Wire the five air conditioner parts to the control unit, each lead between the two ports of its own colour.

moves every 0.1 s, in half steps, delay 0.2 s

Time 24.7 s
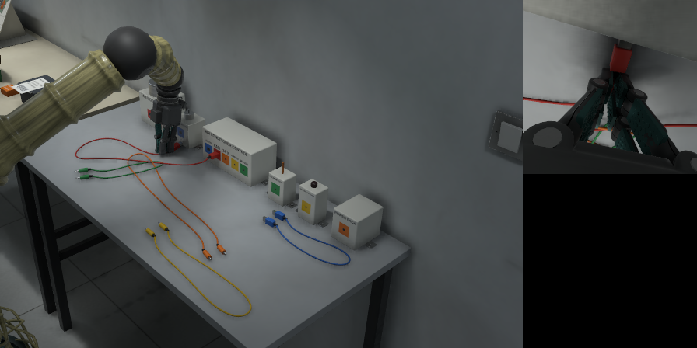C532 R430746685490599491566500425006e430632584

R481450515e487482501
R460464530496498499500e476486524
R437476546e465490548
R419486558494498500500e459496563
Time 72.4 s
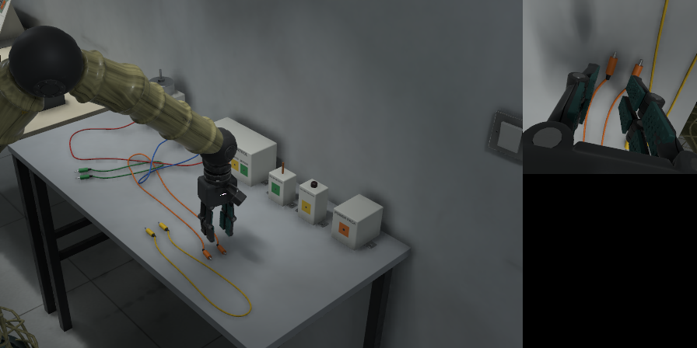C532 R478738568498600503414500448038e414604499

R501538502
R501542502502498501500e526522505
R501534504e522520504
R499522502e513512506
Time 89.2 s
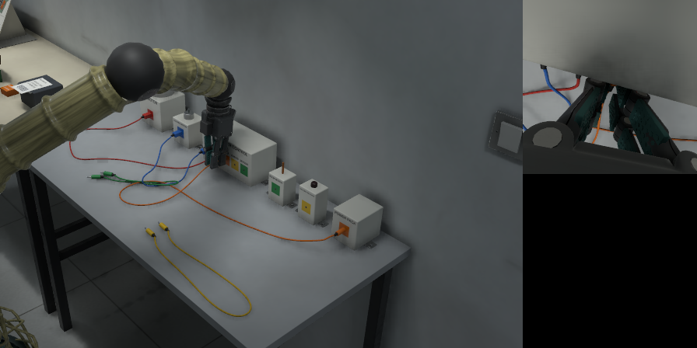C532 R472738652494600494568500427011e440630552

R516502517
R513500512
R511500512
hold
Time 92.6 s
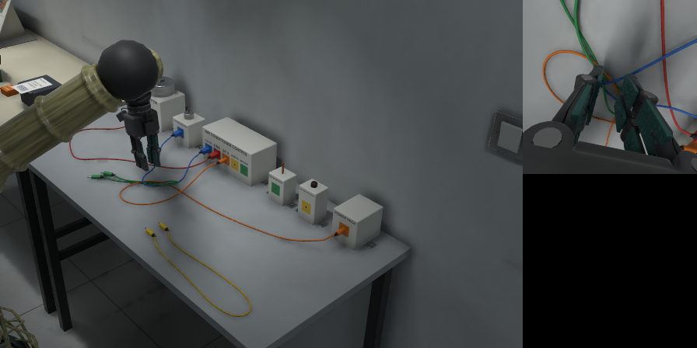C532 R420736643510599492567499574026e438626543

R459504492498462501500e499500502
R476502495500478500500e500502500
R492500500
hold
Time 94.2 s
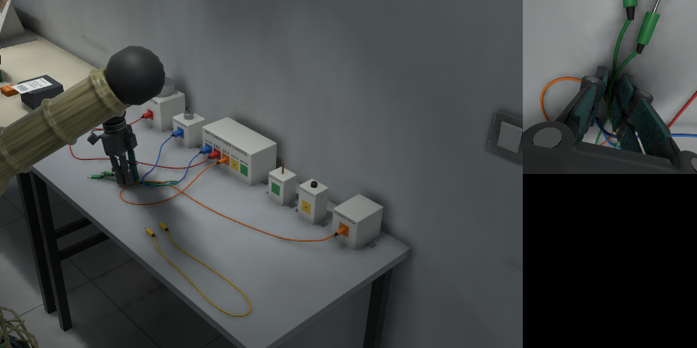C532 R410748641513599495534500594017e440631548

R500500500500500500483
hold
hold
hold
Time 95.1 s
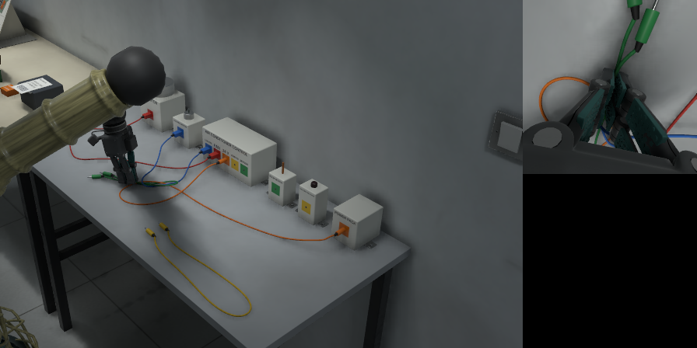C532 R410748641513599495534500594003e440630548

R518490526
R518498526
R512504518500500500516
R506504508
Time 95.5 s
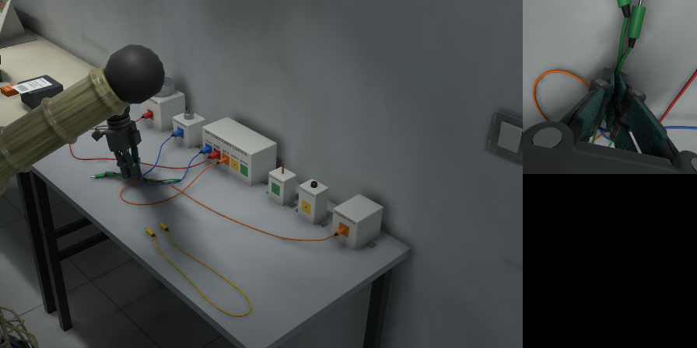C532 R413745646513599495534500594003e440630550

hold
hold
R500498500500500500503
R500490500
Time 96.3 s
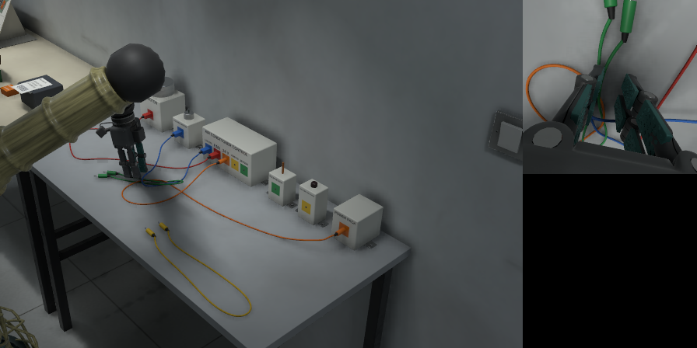C532 R414743647513599495534500594028e440629549

R498472499
R500488500
R501496502500500500503
hold
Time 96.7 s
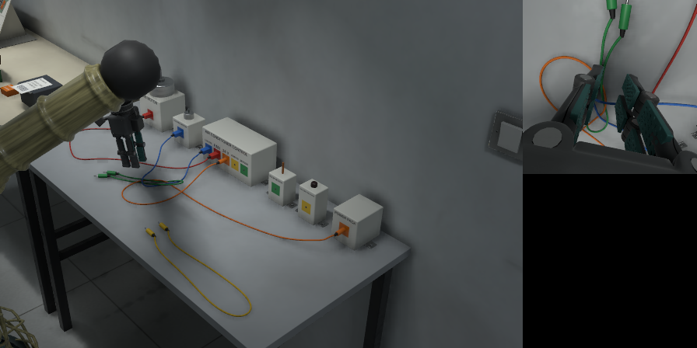C532 R414735647513599495534500594028e438626546

hold
hold
hold
R492502498500510500500
R482506497500520500496
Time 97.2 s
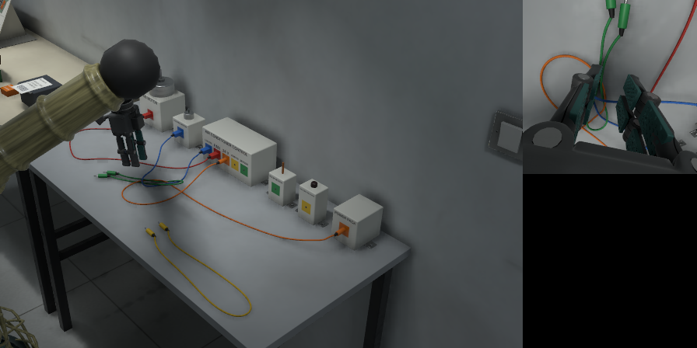C532 R414735647513599496534500594031e438627546

R472508496498530499500e490490520
R466508496498536499500e487488523
R472508496500532500500e489488518
R480504496500524500500e492490512
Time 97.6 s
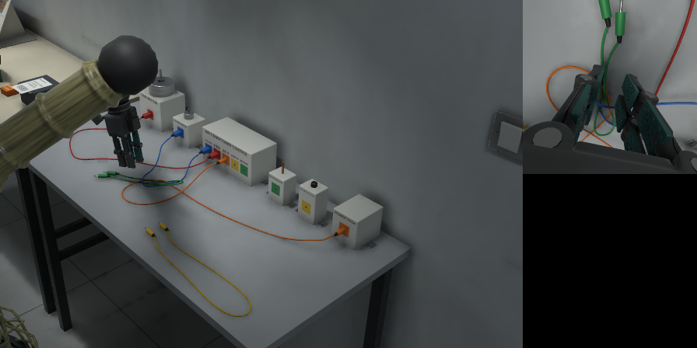C532 R410736647512599493550500587027e436624550

R490502499500512500500
R496500501
hold
hold
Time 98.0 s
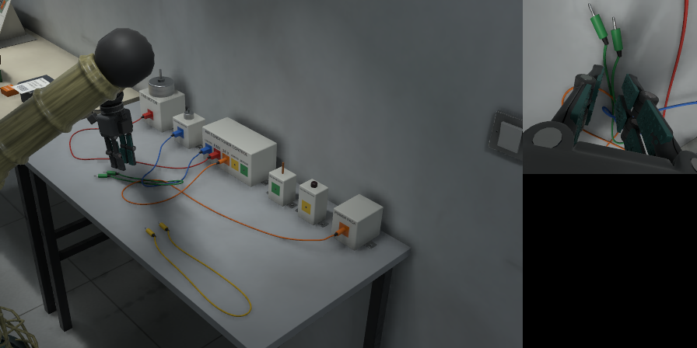C532 R406737646511599491562500579027e435623552

R502510501500500500497
R506522502500500500490
R508536502
R508542502e513524514
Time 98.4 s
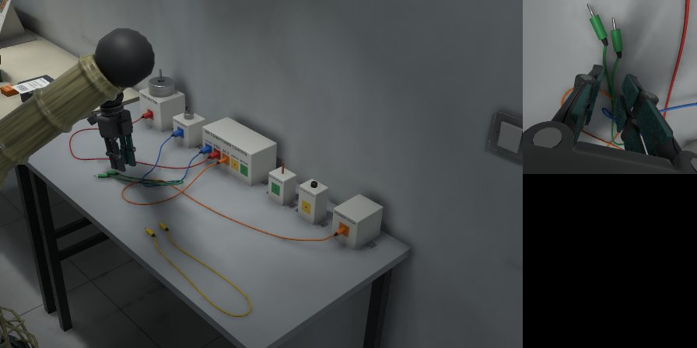C532 R407739646511599491562500579017e435624553

R506534502
R504522499
R501512498
R498508499
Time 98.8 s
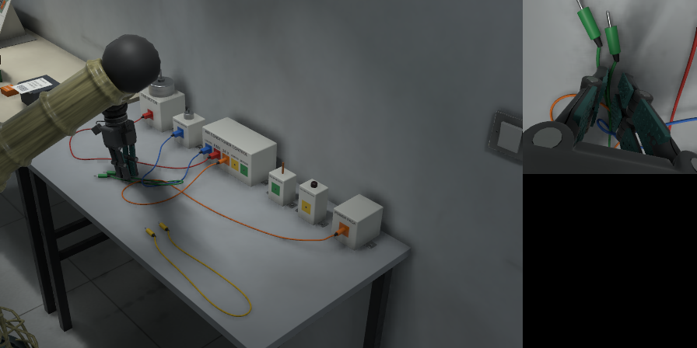C532 R408747647511599491562500579017e437628555

R500504500
R500502500500500500492
R500502500500500500492
R500502500500500500492
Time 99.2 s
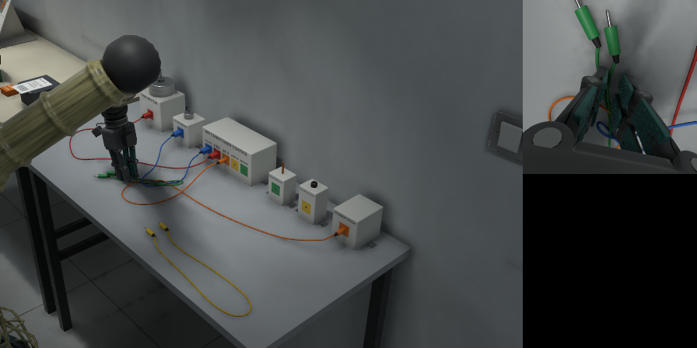C532 R408747647511599491562500579016e437628556

R500502500500500500495
hold
hold
hold
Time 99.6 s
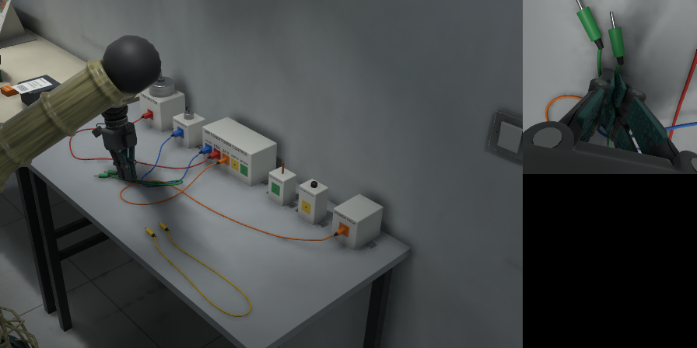C532 R408748647511599491562500579003e437628556

hold
hold
R501494504
R503488511
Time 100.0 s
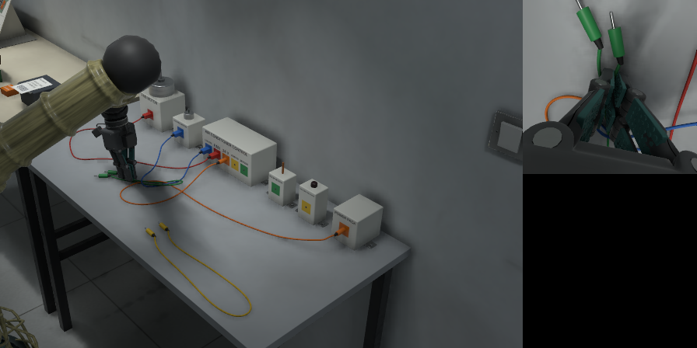C532 R408748646511599491562500579003e437628556

R509488521
R512490530
R511498528
R507504521502500501517
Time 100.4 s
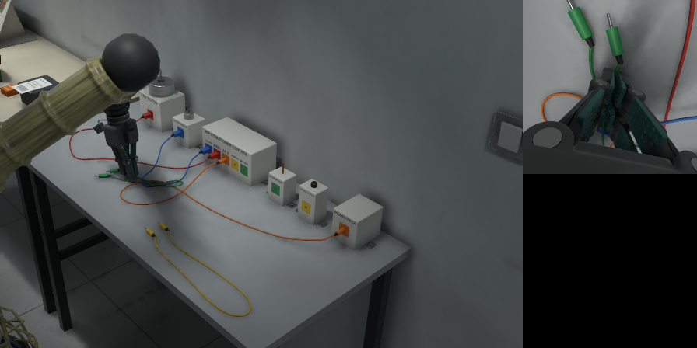C532 R410746651511599491562501579003e437628558

hold
R501500502
hold
R499498502
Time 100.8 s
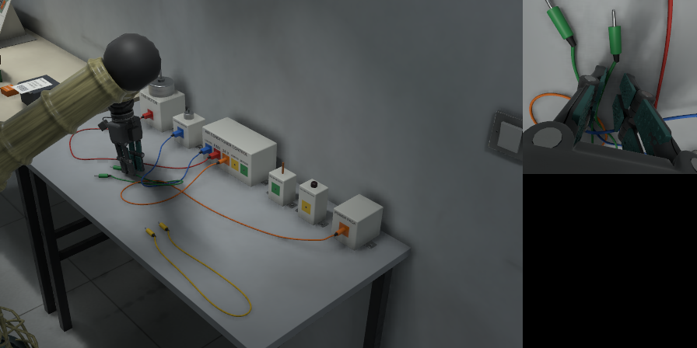C532 R411746653510599492562500579020e437628560

R500490500e501500496
R498478499500500500507e498494491
R498462499e494486486
R500452500499500498509e492482483
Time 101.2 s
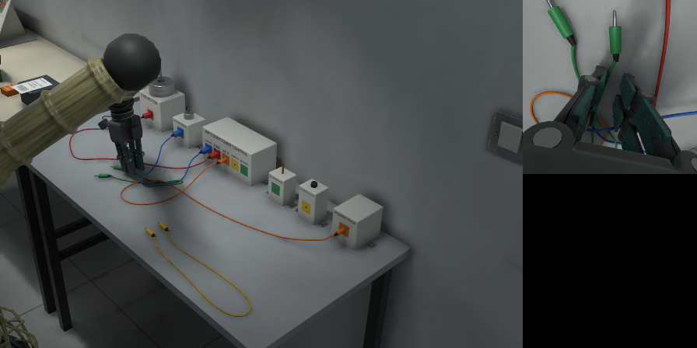C532 R411744653510599492562500579021e437628559

R500460500e494484486
R499472502500500500500
hold
R500496500
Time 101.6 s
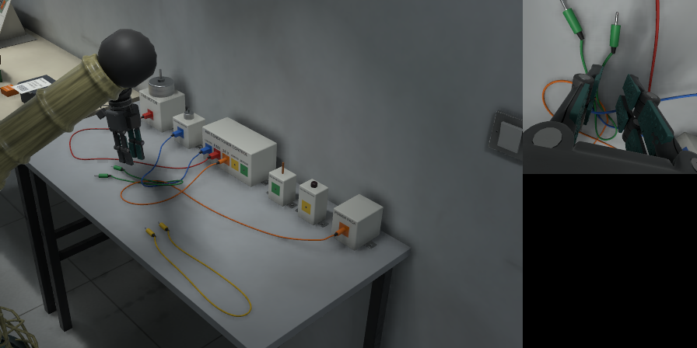C532 R411735653511599492562500579029e435624556

hold
hold
R483506508503488505504
R468512516505478510508
R463514519507474512500
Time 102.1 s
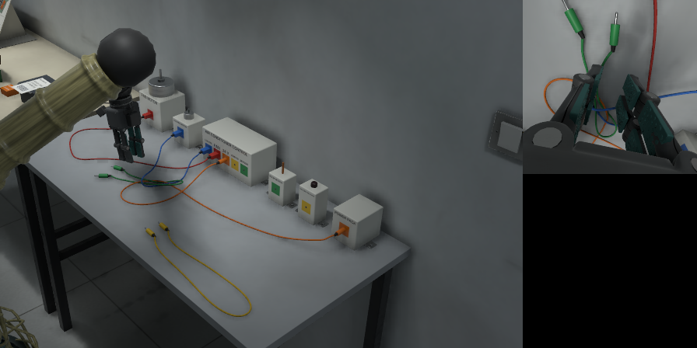C532 R410735654510599493559500581033e435625556

R466512517507474512500
R478508510504484507500
R493502504
hold
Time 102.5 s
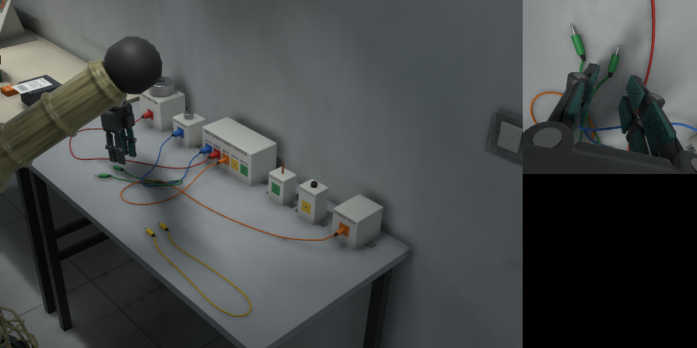C532 R403738657503600498544500590037e438629557

hold
R500510500
R499522498e507512506
R499534498499500498500e507516512
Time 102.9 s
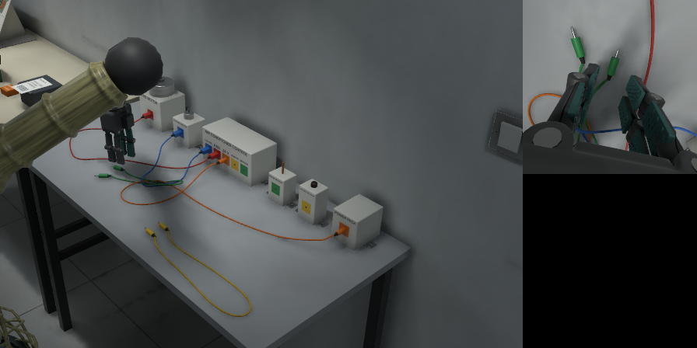C532 R403739658503600498544500590037e438629557

R501540498
R501534498
R502520501
R500512500
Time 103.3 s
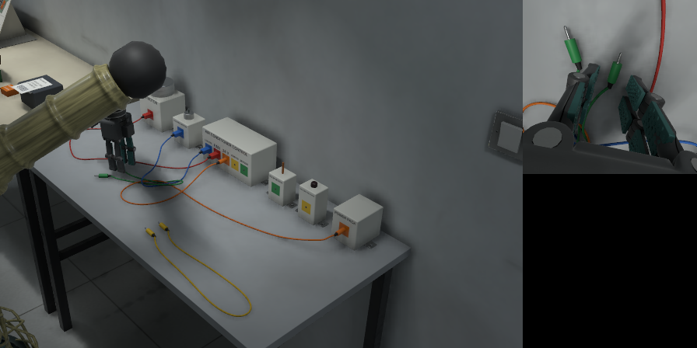C532 R403746657504600497544500590037e439633560

R500508500
hold
hold
R500500500500500500462
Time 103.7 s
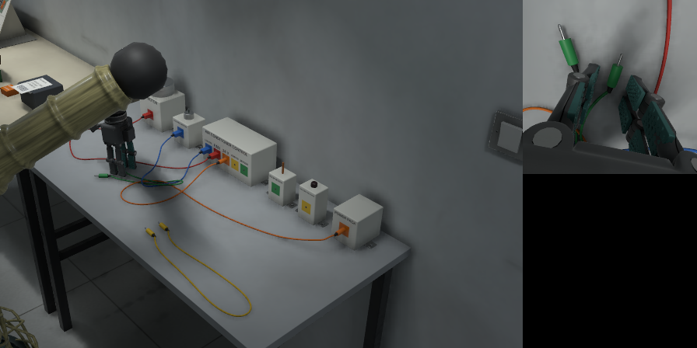C532 R403748657504600498544500590037e440633560

hold
hold
hold
hold
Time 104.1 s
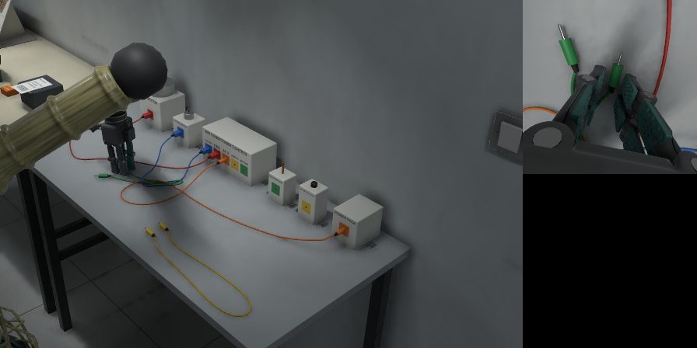C532 R403748657504600498544500590011e440633560

hold
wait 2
R500490500
R500478500500502500500
R507462498500506500500e497486480
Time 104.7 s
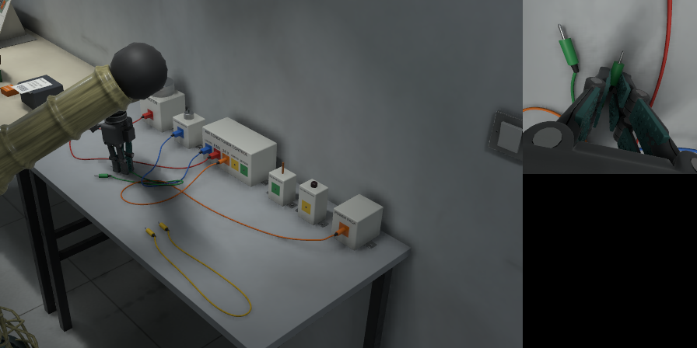C532 R403748657504600498544500590011e439633560

R519454493500514500500e496482470
R545458482500534500500e498482456
R571472470498554499500e501486446
R591482464500568500500e504492441
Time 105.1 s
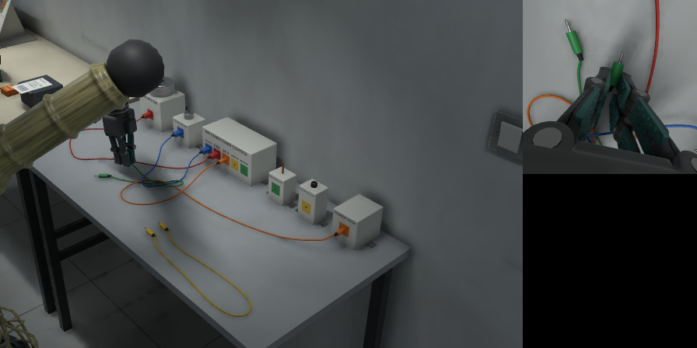C532 R408739655504600497556500583011e439629553

R601488458501576498500e502492440
R604490457499578498500e501492446
R603490459499578498500e499494452
R603490459498580499500e498494456
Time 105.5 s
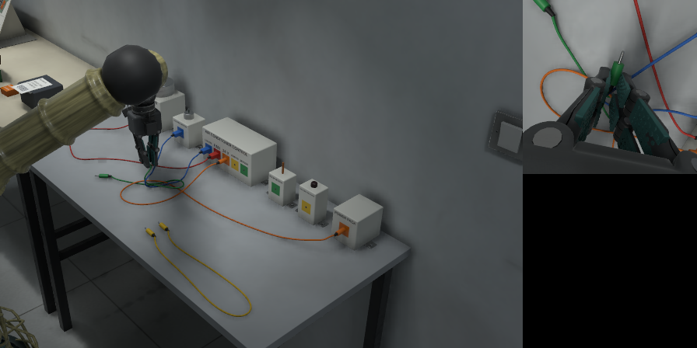C532 R430736646501600496591500541011e440628540

R604490457498580499500e497496460
R604490457499578498500e498496464
R603490459499578498500e498496470
R603490461499578498500e498498477
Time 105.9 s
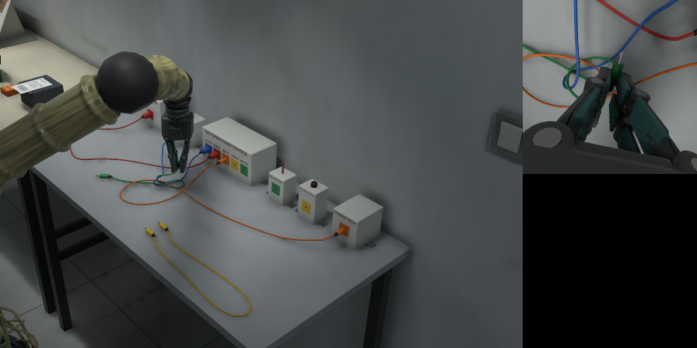C532 R453734636498600495598501481011e439627530

R598494463499574498500e499502483
R582504476499558498500
R563516489501540498500
R542528506501520498500
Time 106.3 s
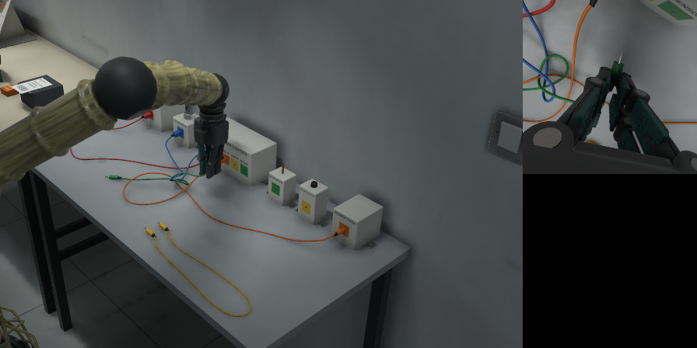C532 R474733629496600496574501433011e440628527

R525536515
R515530515
R508520509500500500500
R503508505
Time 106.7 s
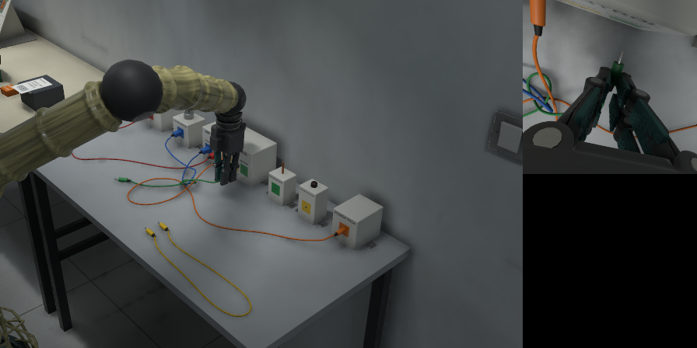C532 R481740630496600497568500427011e442631532

hold
hold
R498498499
hold
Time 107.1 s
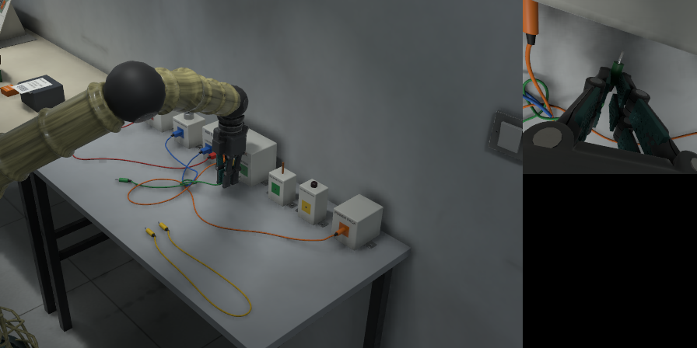C532 R482741631496600497568501427011e442632533

hold
R500496506498500499500
R501492511
R506488516498500501500e504506514
R509488519
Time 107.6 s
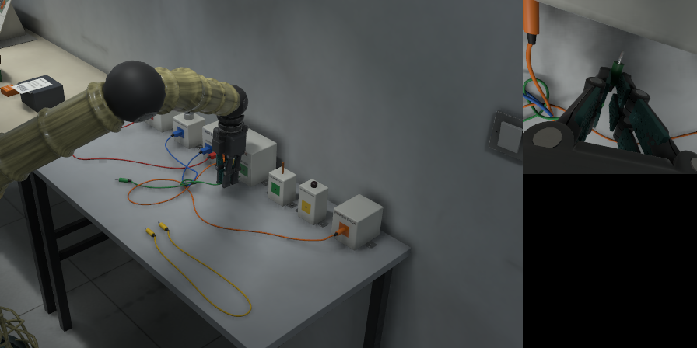C532 R482740632496600496568500427011e442632534

R513494518
R512498516
R509496511
R509498511
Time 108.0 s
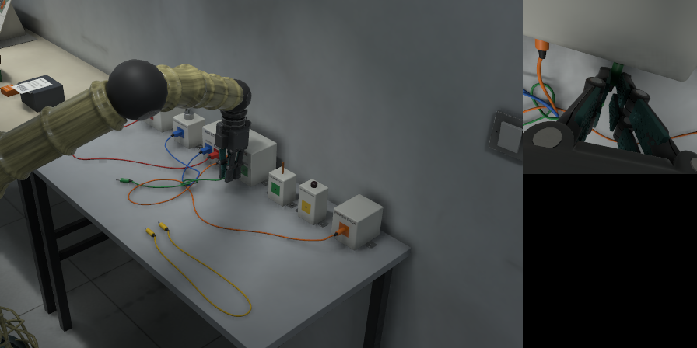C532 R484739635495600495568500427011e443633538

hold
hold
hold
hold
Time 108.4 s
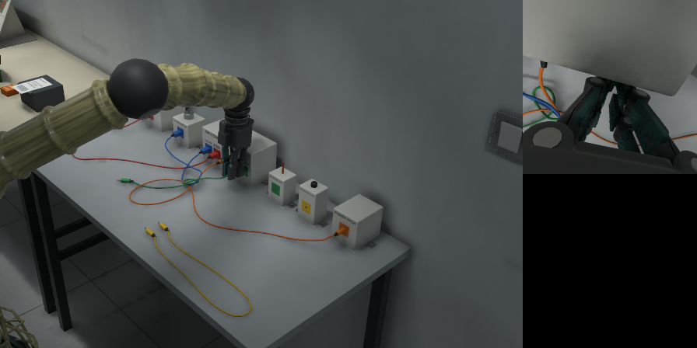C532 R485738637495600495568500427011e443633539

R507500506
R511500512
R515500515
R516502515
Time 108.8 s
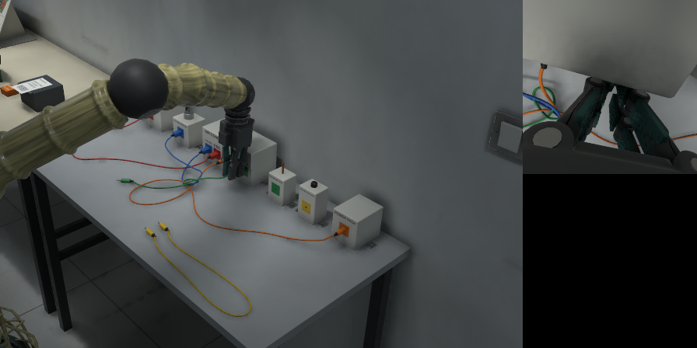C532 R486738637494600495568500427011e443634540

hold
R510500509
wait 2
R503500503
R498500499
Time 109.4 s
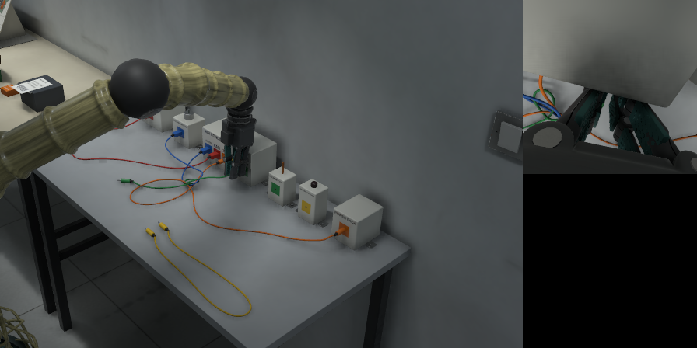C532 R486738638494600494568500427011e443635541

R499498498
R498498499
R498498499500500500500
hold
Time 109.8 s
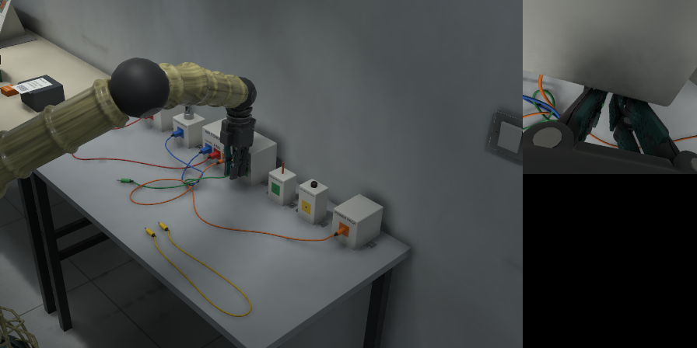C532 R486738638495600495568500427011e443634540

R498498499500500500512
hold
hold
hold
hold
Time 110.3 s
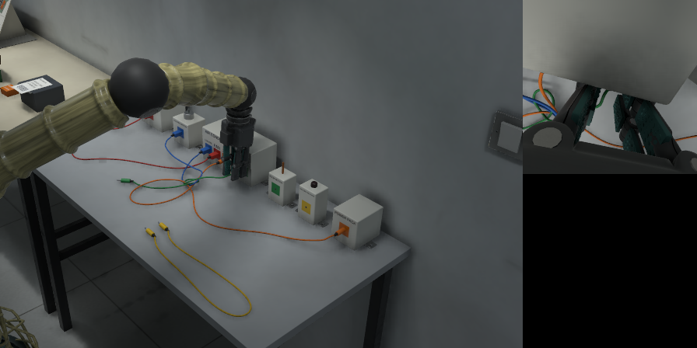C532 R486738638495600495568500426023e443634540

R496492499
R493480496500498500500e497494489
R487470486500492500500e495490474
R477466473500482500503e493484460
R460476451500464500500e492484435
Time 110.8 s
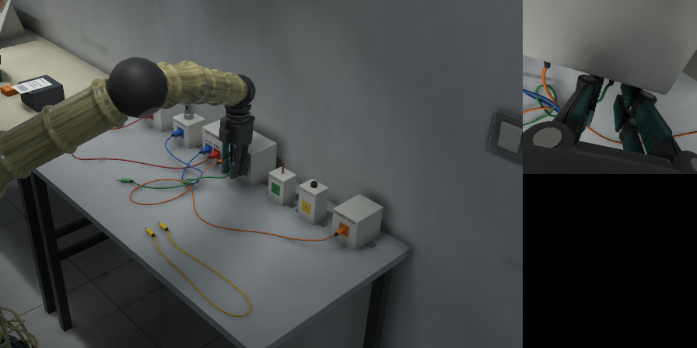C532 R485735636495600495570500428023e442632537

R445492430500446500503e494492413
R438504418502432501500e494502398
R434510412502426501503e492510391
R430512411502426501500e490518389
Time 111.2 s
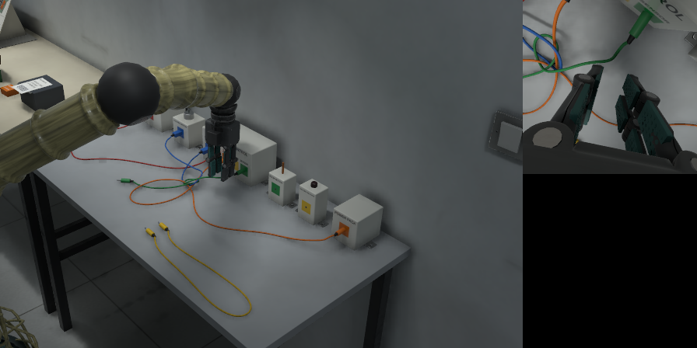C532 R474732622498600495591500459029e441630519

R430510411499426502500e488526388
R432512410499424502500e486534390
R432512410499424502505e482542387
R433512414501428502500e480546388
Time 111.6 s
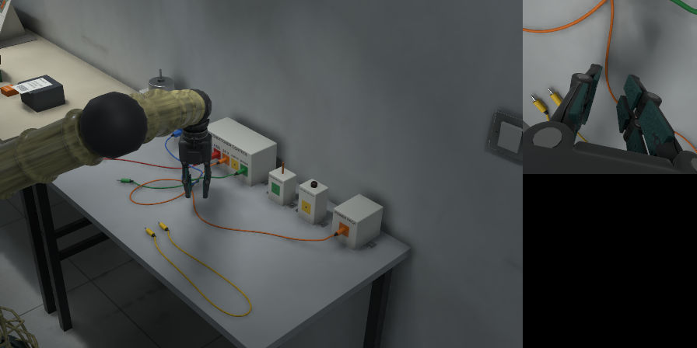C532 R459735603501600495599499515032e438636495

R439510422501434502500e479550400
R454508443499450502500e484542427
R471506465498468501500
R486502484498486501500
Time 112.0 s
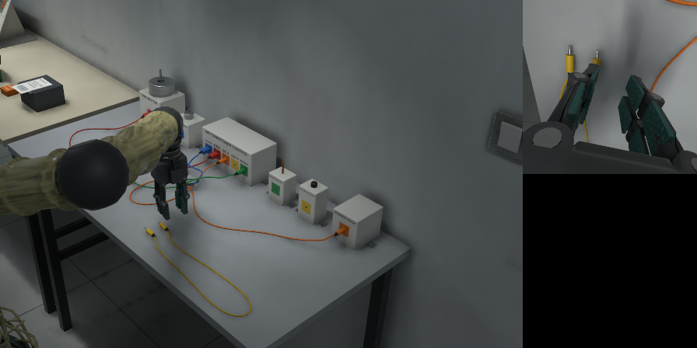C532 R446737586503600498581499559037e433646473

hold
hold
hold
R500512500500500500496
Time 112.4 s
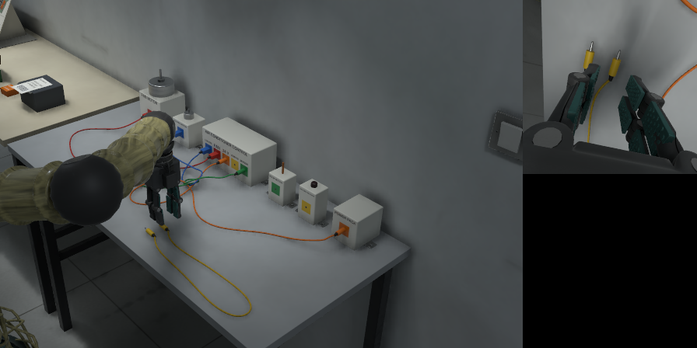C532 R445738584503600497577500564037e433647470

R502524501498500499500
R502536499
R504542501
R501534498
